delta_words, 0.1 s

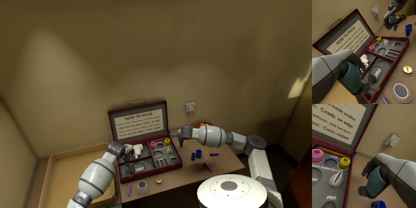R 166 1115 1065, 0 100 2, 7 -2 100, 38, tips 21 28 153, 29 87 154, 6 87 154. L -207 1022 825, -1 100 0, -17 0 -99, 47, tips 21 -24 154, 30 -91 155, 6 -92 154. Base. Camera 1249, -2 57 82, 100 3 0

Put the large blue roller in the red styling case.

R right 63 down 3 near 10 ccw 2 open 1t500500500i500501501m500500501 L up 1 tipaway 0 close 1t500500500m500500500 B500500500
